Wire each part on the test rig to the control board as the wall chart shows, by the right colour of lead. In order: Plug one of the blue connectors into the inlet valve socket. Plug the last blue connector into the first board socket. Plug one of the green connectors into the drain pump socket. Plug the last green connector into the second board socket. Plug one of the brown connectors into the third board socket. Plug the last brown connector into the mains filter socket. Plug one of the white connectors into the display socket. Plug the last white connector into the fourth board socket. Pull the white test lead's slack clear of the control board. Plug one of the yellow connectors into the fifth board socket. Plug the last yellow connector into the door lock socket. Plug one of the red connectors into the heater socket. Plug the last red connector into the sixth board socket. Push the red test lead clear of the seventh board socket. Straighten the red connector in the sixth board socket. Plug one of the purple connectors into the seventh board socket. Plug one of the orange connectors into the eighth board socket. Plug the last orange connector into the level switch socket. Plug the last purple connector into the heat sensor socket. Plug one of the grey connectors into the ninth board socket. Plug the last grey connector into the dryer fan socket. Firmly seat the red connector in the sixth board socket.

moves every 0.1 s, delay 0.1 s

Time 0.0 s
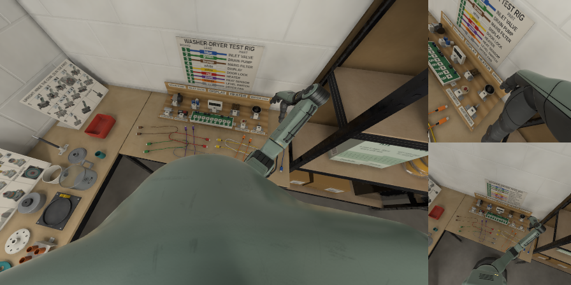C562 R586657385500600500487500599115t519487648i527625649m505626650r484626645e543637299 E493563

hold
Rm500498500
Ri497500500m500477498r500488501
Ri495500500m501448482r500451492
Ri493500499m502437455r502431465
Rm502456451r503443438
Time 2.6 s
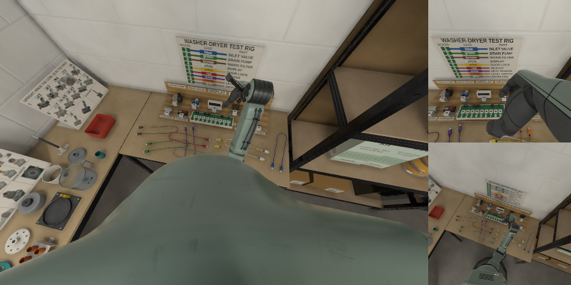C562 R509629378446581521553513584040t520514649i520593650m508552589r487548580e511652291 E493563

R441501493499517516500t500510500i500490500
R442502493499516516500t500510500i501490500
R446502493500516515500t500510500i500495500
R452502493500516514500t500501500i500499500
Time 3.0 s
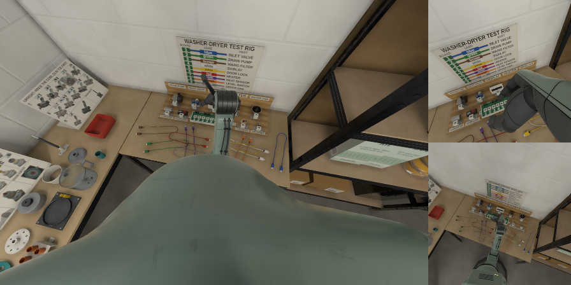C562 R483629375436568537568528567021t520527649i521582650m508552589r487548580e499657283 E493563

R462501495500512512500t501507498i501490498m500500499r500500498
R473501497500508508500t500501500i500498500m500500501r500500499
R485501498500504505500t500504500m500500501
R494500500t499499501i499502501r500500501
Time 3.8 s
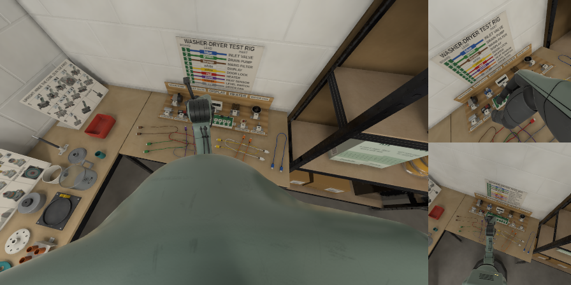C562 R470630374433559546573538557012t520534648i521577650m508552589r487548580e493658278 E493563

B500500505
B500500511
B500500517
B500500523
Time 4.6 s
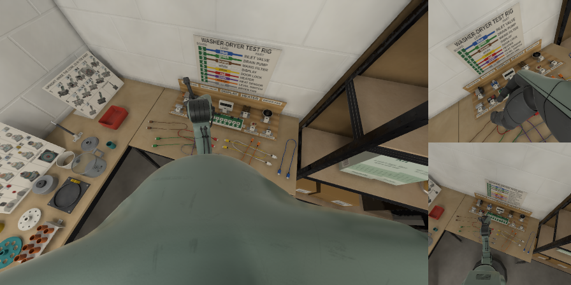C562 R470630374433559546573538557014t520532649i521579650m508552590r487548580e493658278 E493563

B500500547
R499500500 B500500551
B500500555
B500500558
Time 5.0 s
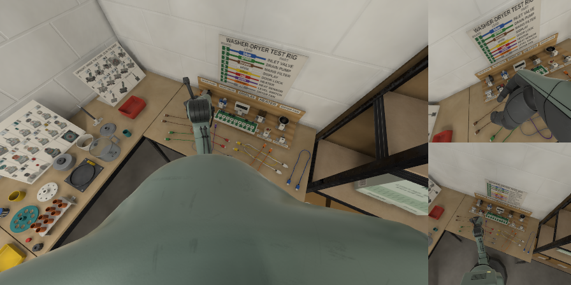C562 R470630374433559546573538557014t520532649i521579650m508552590r487548580e493658278 E493563

B501500561
B501500564
B500500566
B500500567
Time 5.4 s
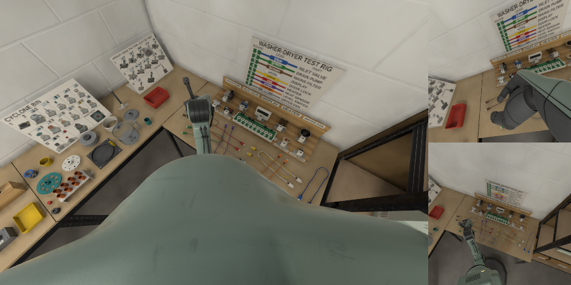C562 R470630374433559546573538557014t520532649i521579650m508552590r487548580e493658278 E493563

B501500568
B501500569
R500500500 B500500570
B500500570
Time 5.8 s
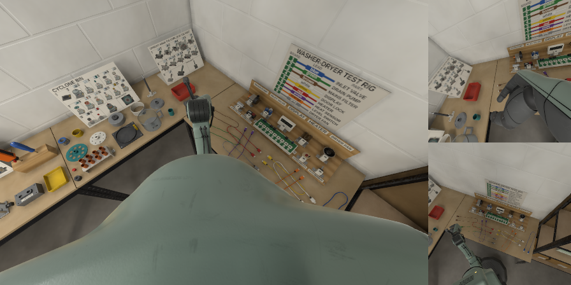C562 R470630374433559546573538557014t520532649i521579650m508552590r487548580e493658278 E493563

B501500568
B501500566
B500500565
B500500563
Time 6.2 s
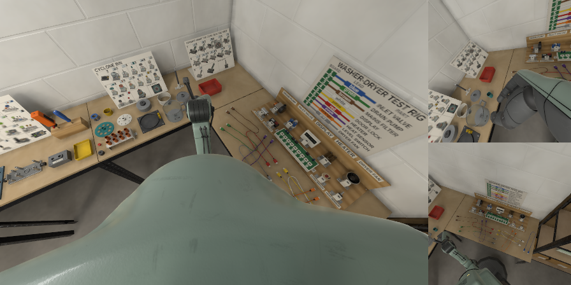C562 R470630373433559546573538557014t520532649i521579650m508552590r487548580e493658278 E493563

B500500560
B501500557
B501500554
B500500550
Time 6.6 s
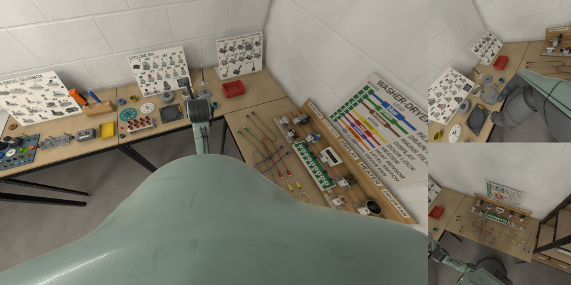C562 R470630374433559546573538557014t520532649i521579650m508552590r487548580e493658278 E493563

B500500546
B500500541
B500500536
R501500500 B500500531
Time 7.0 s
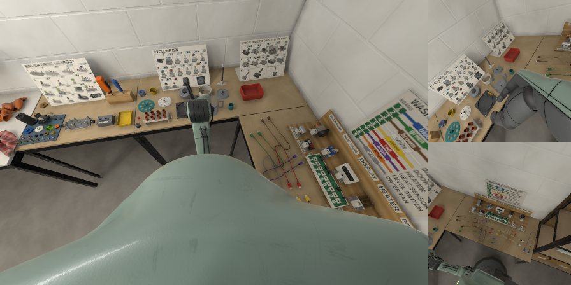C562 R470630374433559546573538557014t520532649i521579650m508552590r487548580e493658278 E493563

B501500526
B501500521
B500500515
R501500500 B500500509
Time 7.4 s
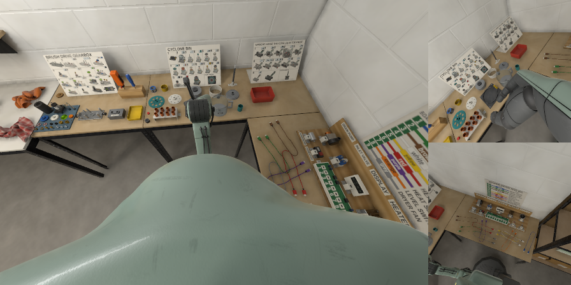C562 R470630373433559546573538557014t520532649i521579650m508552590r487548580e493658278 E493563

hold
B506500500
R500500501 B516500499
B528500500
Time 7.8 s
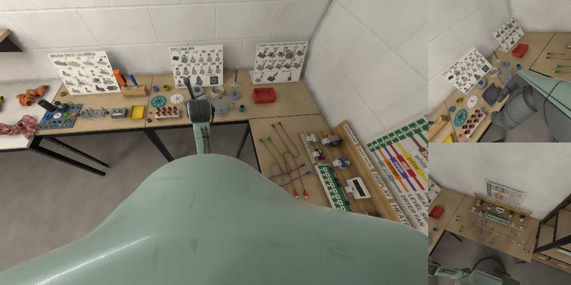C562 R470629374433558546573538557014t520532649i520579650m508552590r487548580e493658280 E493563

B539500500
B547500500
B552500500
B555500500
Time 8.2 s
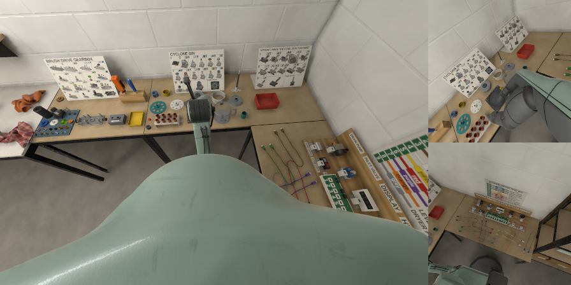C562 R470630374433559546573538557014t520532649i520579650m508552590r487548580e493658278 E493563

B555500499
B552500499
B547500500
B540500500
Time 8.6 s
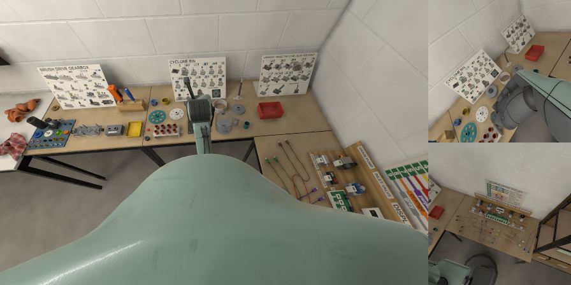C562 R470630373433559546573538557014t520532649i520579650m508552590r487548580e493658277 E493563

B529500500
B518500500
hold
B501500497
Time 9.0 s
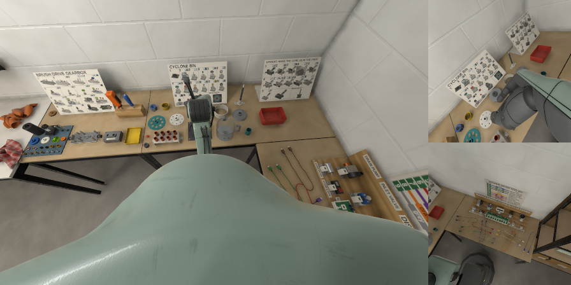C562 R470630373433559546573538557014t520532649i520579650m508552590r487548580e493658277 E493563

B499500492
B500500486
B500500481
B500500477
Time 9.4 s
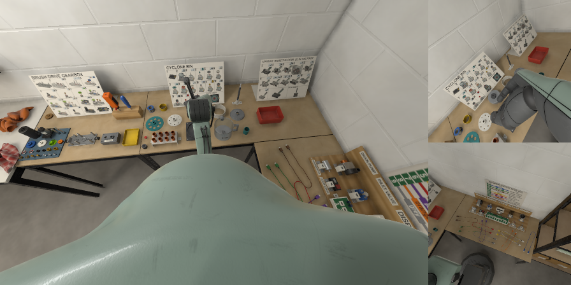C562 R470630374433559546573538557014t520532649i520579650m508552590r487548580e493658278 E493563

R501500500 B500500472
B500500467
B500500462
B500500458
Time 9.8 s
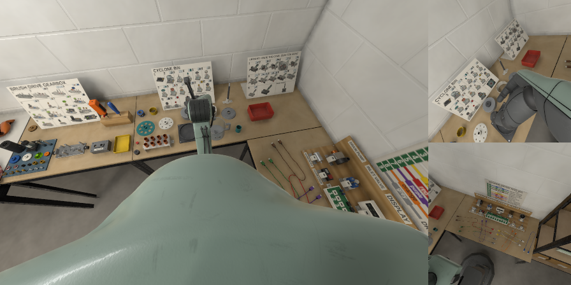C562 R470630374433559546573538557014t520532649i520579650m508552590r487548580e493658278 E493563

B501500454
R501500500 B501500450
B500500447
B500500444
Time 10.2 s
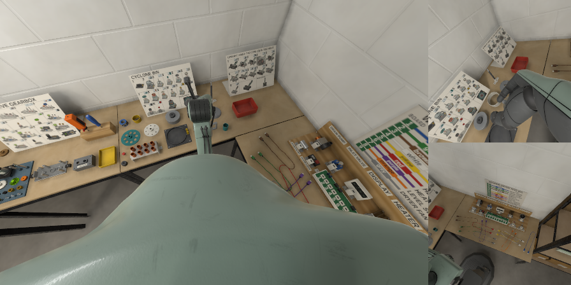C562 R471630374433559546573538557014t520532649i520579650m508552590r487548580e494658278 E493563

B500500440
B500500437
B500500436
B501500434
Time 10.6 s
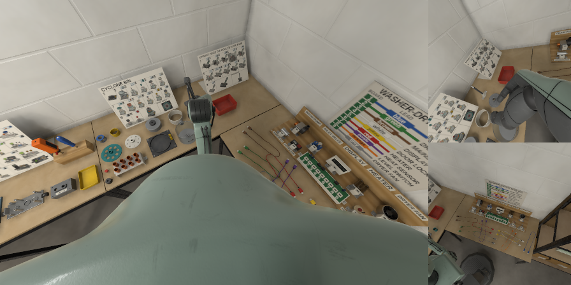C562 R471630374433559546573538557014t520532649i520579650m508552590r487548580e494658278 E493563

B501500433
B500500431
B500500431
B501500430
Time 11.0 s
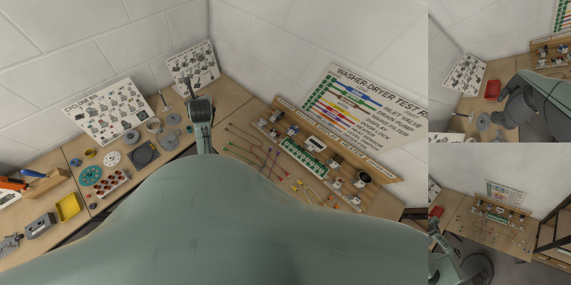C562 R471630374433559546573538557014t520532649i520579650m508552590r487548580e494658278 E493563

B501500430
B500500431
B500500432
B501500433
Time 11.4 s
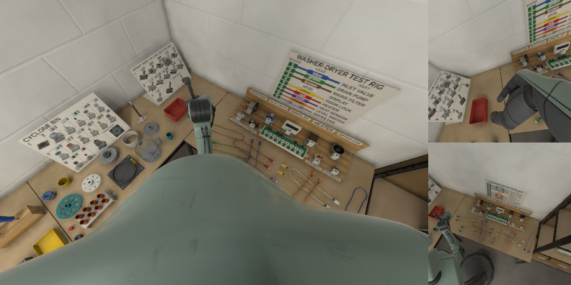C562 R471630374433559546573538557014t520532649i520579650m508552590r487548580e494658278 E493563

B501500435
B500500437
B500500439
B500500441
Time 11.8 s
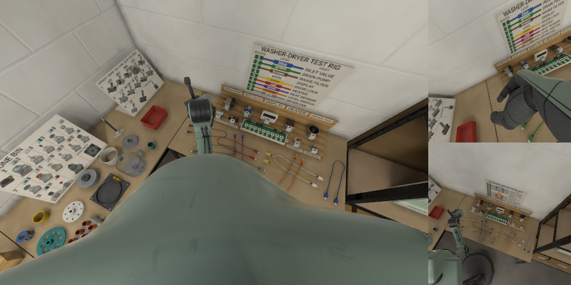C562 R471630374433559546573538557014t520532649i520579650m508552590r487548580e494658278 E493563

B500500445
B500500448
B501500452
B501500456
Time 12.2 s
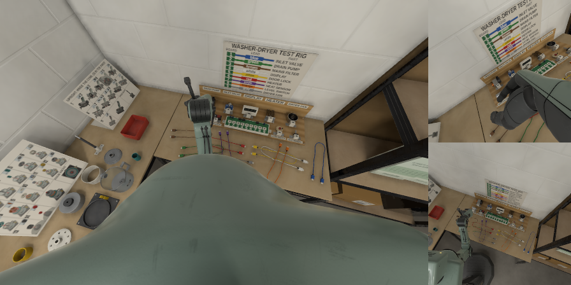C562 R471630374433558546573538557014t520532649i520579650m508552590r487548580e493658278 E493563

B500500460
B500500464
B500500469
B500500474
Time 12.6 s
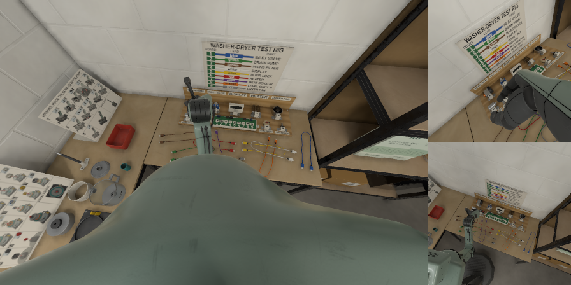C562 R471630374433558546573538557014t520532649i520579650m508552590r487548580e493658278 E493563

R499500500 B500500479
B500500484
R498500500 B500500489
B500500494
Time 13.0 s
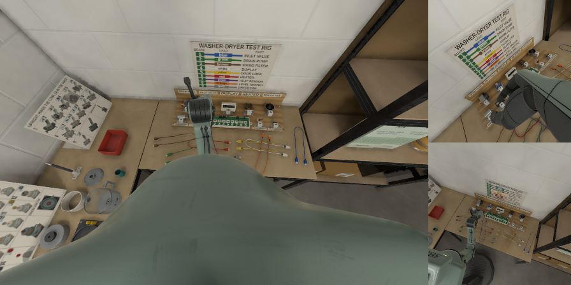C562 R470630374433559546573538557014t520532649i520579650m508552590r487548580e493658278 E493563

hold
hold
hold
R500502500
R500507500e500507500
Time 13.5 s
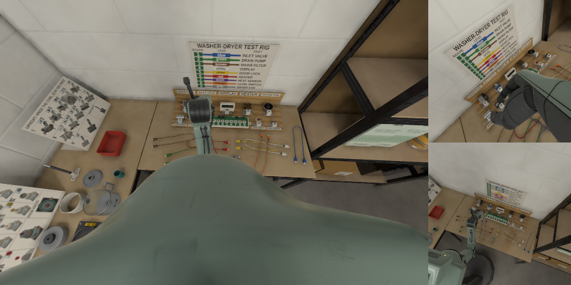C562 R470630374433559546573538557014t520532649i520579650m508552590r487548580e493658278 E493563

R500513500e500514501
R500520500e500519500
R500524500e501522496
R500526500e501522495
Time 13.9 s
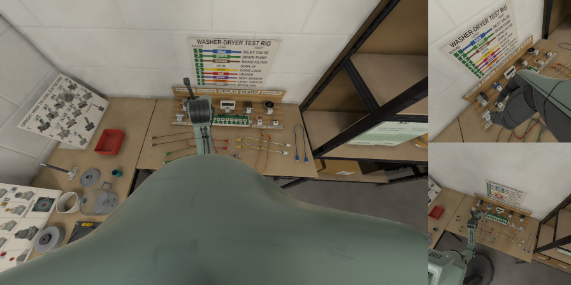C562 R470631374433559546573538557014t520532649i520579650m508552590r487548580e493658277 E493563

R500523500e500521497
R500519500e500520500
R500519500e500520501
R500519500e500520502
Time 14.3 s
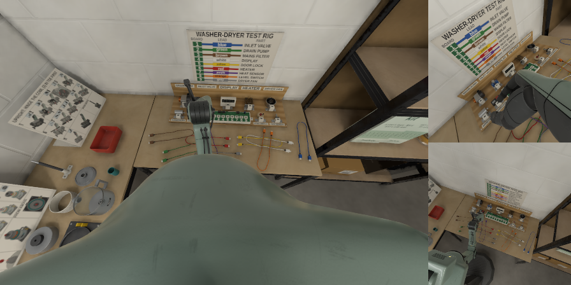C562 R470631374433558546573538557014t520532649i520579650m508552590r487548580e494659276 E493563

R501520500e500520501
R501519500e500520501
R500520500e500520500
R500519500e500520500
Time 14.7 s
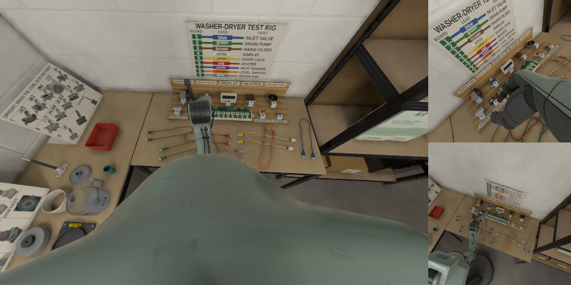C562 R470631374433558546573538557014t520532649i520579650m508552590r487548580e494659277 E493563

R500516500e499519504
R500509500e499514507
hold
hold
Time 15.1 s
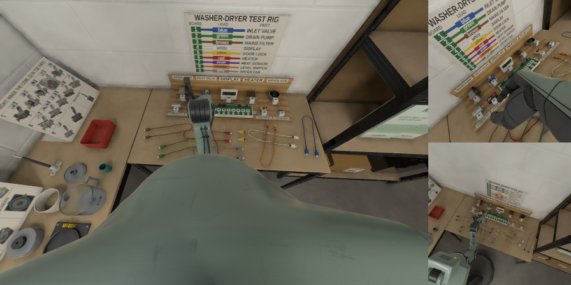C562 R470629374433559546573538557014t520532649i520579650m508552590r487548580e493658278 E493563

R499500499
hold
hold
E496493
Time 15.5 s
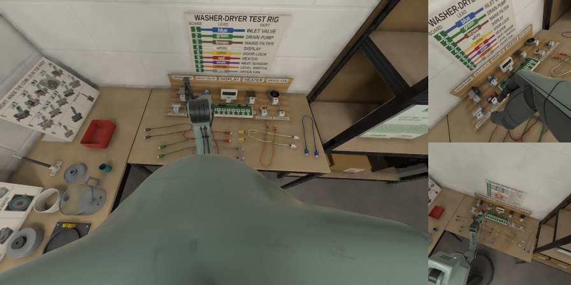C562 R470629374433559546573538557014t520532649i520579650m508552590r487548580e493658278 E493563

E484473
E470449
E462435
E467443
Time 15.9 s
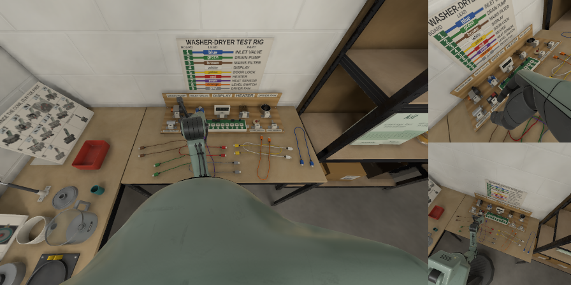C553 R457632367429559539567538564014t520532649i520579650m508552590r487548580e489661274 E487553

hold
hold
hold
hold
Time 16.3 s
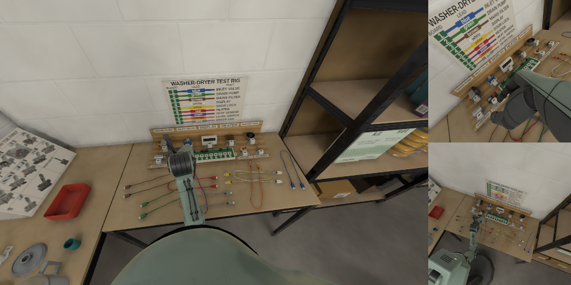C546 R448634362427559534562538568014t520532649i520579650m508552590r487548580e486663272 E483546

hold
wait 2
R506494505499501500500
R513490512498503499500
R526499522496506498500
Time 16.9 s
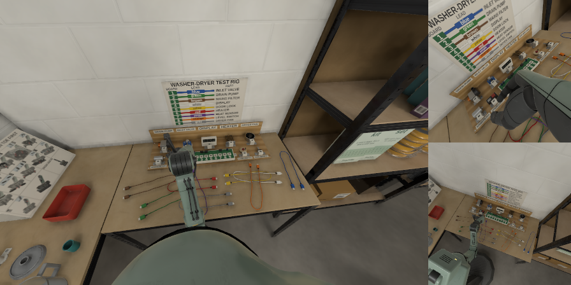C546 R450632365428559535564539567014t520532649i520579650m508552590r487548580e486661276 E483546

R538512529494509497500
R546517530495510495500
R548516529496510493500
R550516525496509491500
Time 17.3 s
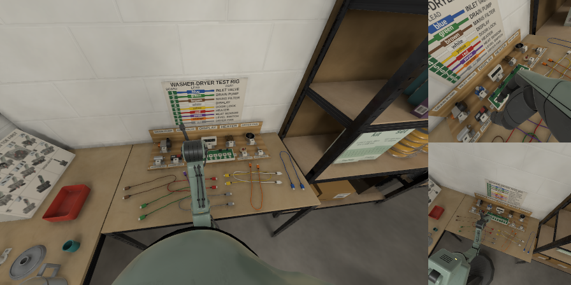C546 R469638378437567539574539554014t520532649i520579650m508552590r487548580e490659283 E483546

R552516523496509490500
R553515520496508490500
R554514517496508490500
R556514513496507490500
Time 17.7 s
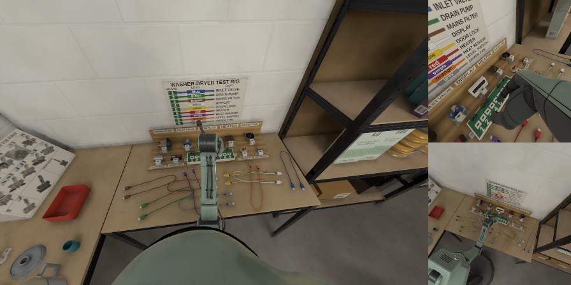C546 R493646387451577541585531543014t520532649i520579650m508552590r487548580e496657288 E483546

R557514510496507489500
R557514507495507489500
R556514505494506489500
R557513502494506489500
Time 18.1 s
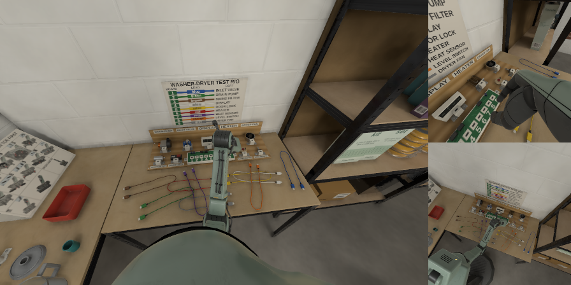C546 R519652390467587538592521533014t520532649i520579650m508552590r487548580e502655291 E483546

R557512498493506489500
R557512495492505490500
R557512492492505490500
R557511489492505490500
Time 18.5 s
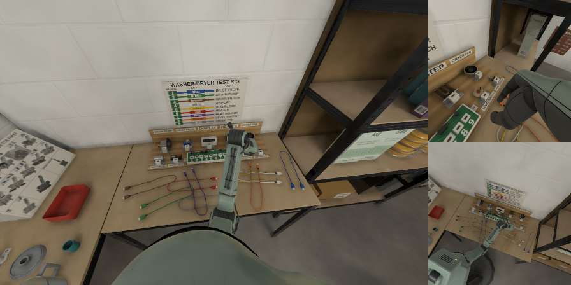C546 R545658388482594529597511524014t520532649i520579650m508552590r487548580e508653293 E483546

R556511487491505491500
R556511484490505492500
R555511481490505492500
R554511478490505493500
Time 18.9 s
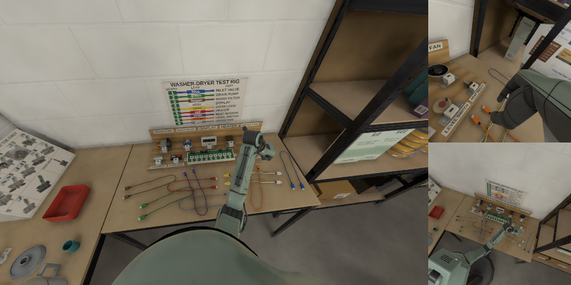C546 R570663381495599516599503516014t520532649i520579650m508552590r487548580e516651295 E483546

R552511476489505494500
R551510474489505495500
R551511471490505496500
R549512468490506497500
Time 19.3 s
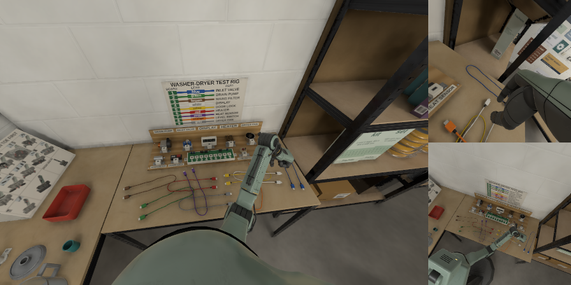C546 R593668369501600500600499509014t520532649i520579650m508552590r487548580e524649295 E483546

R547513466490507498500
R543518466492508500500
R537524469494508502500
R523526479496505501500
